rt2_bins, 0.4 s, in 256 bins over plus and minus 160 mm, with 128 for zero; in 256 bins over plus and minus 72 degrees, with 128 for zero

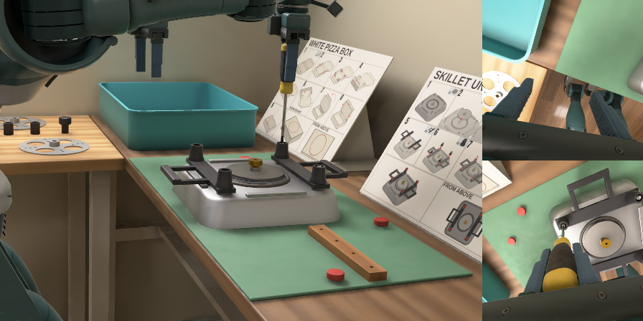R 575 -1 1041, 0 0 -100, -32 -95 0, 29. L 401 296 1011, 1 -1 -100, 0 -100 1, 80. Base. Camera -233 -1226 1241, 49 84 -25, 87 -49 6

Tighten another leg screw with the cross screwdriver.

0 128 128 124 128 128 89 255 128 128 128 128 128 128 69 128 128 128
